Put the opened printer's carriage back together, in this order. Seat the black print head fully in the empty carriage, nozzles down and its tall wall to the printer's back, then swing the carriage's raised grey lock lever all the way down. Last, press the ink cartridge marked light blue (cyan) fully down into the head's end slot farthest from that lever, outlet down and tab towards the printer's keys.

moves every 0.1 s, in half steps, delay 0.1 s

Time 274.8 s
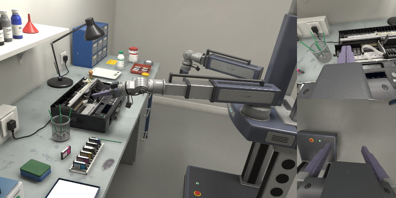C525 R588679684500600500518500598080e608616670 L453641543410539518519500598000e534616531

L513502615498506499500
L511506614500506497500
L508510612499506494500
L503514608499506492500
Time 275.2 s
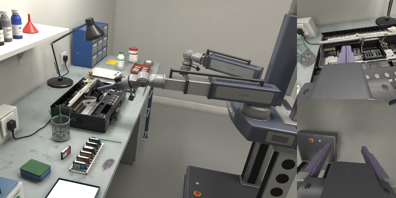C525 R588679684500600500518500598080e608616669 L456642568411541521523500597000e536616552

L498520602498506489500
L490528586498504486500
L481534570496504482500
L476536544496502482500
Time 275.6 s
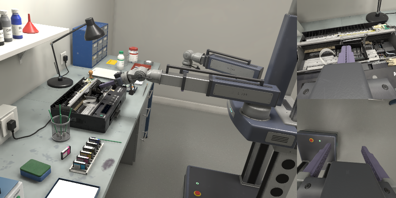C525 R588679684500600500518500598080e608616670 L455646584415548523526500597000e533616563

L476534527496502482500
L480526510498502486500
L485516504497502490500
L493508500499500494500
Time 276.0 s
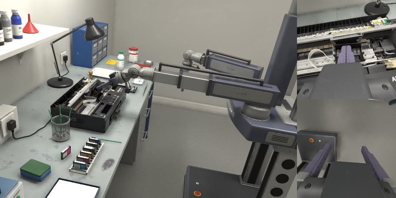C525 R588679684500600500518500598080e608616670 L450653589422558522527499596000e523616570

hold
hold
hold
L497500500
L493502500498500499500
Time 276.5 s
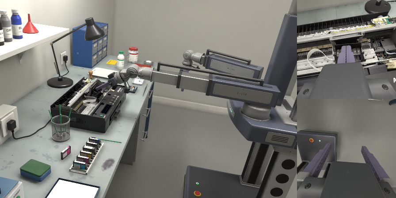C525 R588679684500600500518500598080e608616670 L449653589422559522527499596000e522616570

L487506501498500496500
L484508501499500494500
L484510501499500494500
L487508501499500494500
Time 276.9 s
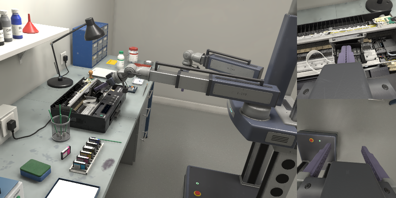C525 R588679684500600500518500598080e608616670 L447655590424561522527499596000e519616571

L490508500498500496500
L491506499498498496500
L492502497
L495500496500496500500
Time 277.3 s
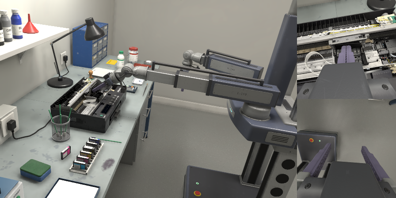C525 R588679684500600500518500598080e608616670 L445656590426564520526500597000e516616571

L495500496500494500500
L494500498500492500500
L493500500500490500500
L493500500500490500500
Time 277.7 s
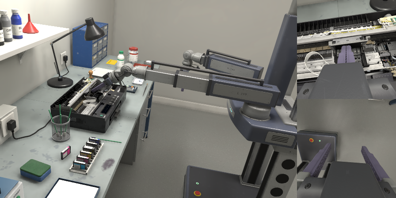C525 R588679684500600500518500598080e608616670 L443657589425565516521500598000e514616573

L492500501
L489500502500496500500
L492498501
L494498501500500500500
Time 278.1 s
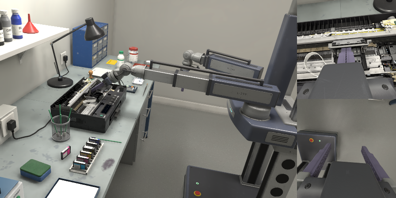C525 R588679684500600500518500598080e608616670 L442657590425565514518500598000e513616575

L497498500
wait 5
L498498499
hold
hold
R498502499 L497502500
R498514499e500516500 L497512500e499516502
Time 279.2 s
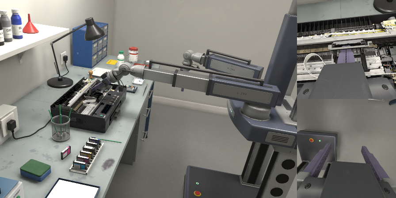C525 R588679684500600500518500598080e608616670 L441657590425565514518500598000e512616575

R500526500e500526500 L497524500e499526502
R500528500e500530500 L497526500e500530500
L497516500e500518500
hold
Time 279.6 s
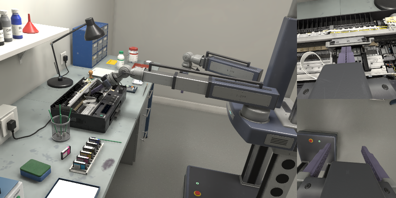C525 R588683684500600500518500598080e608620670 L441661590425565514518500598000e512620575

hold
L498500499500500500511
R500500500
hold
hold
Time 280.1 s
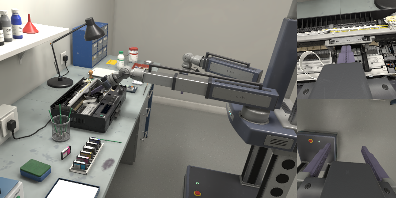C525 R588684684500600500518500598080e608621670 L441661590425565514518500598001e512621575

L499500502
hold
hold
L505496496
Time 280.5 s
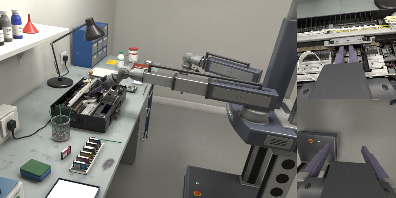C525 R588684684500600500518500598080e608621670 L441662590425565514518500598011e512621575

L512492497500500503500
L524482495501498508500
L532470496501498516489
L540456502502500524500
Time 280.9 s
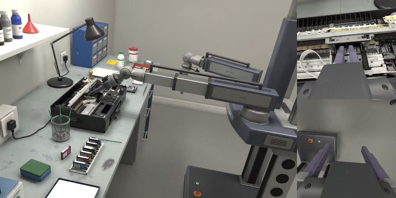C525 R588684684500600500518500598080e608621670 L444660589423562514517500598011e518621575

L542442513505500531500
L532432531507500535500
L515430548507500535500
L485444555505500528500
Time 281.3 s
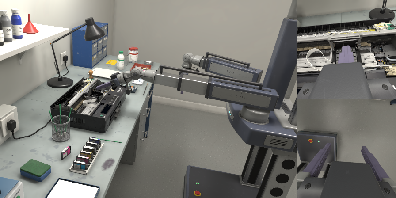C525 R588684684500600500518500598080e608621670 L450651592413548515517500599000e528621576

L460462552503500517500
L446490537502500504500
L450510521499500494500
L467520508498500489500
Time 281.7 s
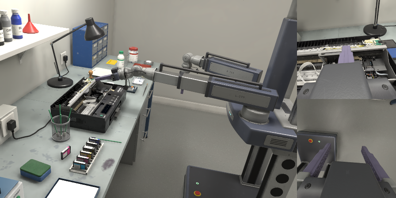C525 R588684684500600500518500598080e608621670 L443644602408537516517500599000e523621584

L483518503497500490500
L496512499500500493500
hold
hold
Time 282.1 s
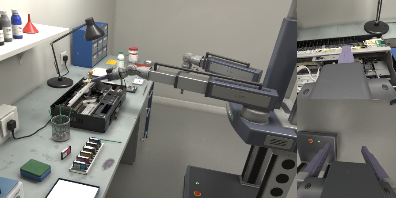C525 R588684684500600500518500598080e608621670 L440647603410542516517500599000e520621585

hold
L508498499
L518498496
L532500493
L544506490498500496500
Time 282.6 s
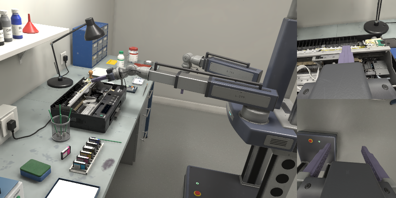C525 R588684684500600500518500598080e608621670 L441647603410541516517500598000e520621585

L554516490499500492500
L557526489498500486500
L543530492499500484500
L537532492497500483500
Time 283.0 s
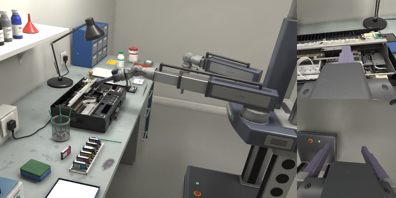C525 R588684684500600500518500598080e608621670 L449649601412544516518500598000e528621583

L532534493497500480500
L526536494495500479500
L520532497496500482500
L511526498496500485500
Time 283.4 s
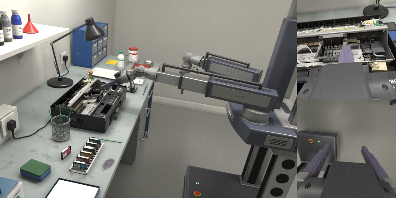C525 R588684684500600500518500598080e608621670 L455655600418555515518500598000e530621583

L506518499498500489500
L501510498500500493500
L501504498
hold
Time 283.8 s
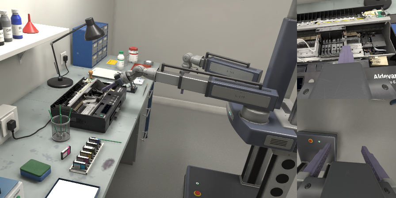C525 R588684684500600500518500598080e608621670 L457659600422561514518500598000e529621583

hold
L498496499500500503500
L498488496500500507518
L497474483502500514500
L502464467504500518500
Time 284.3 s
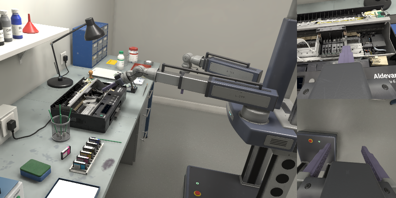C525 R588684684500600500518500598080e608621670 L457658599420558514518500598000e531621582

L502458442505500521500
L502458422504500522500
L501464400503500517500
L501472385502500514500
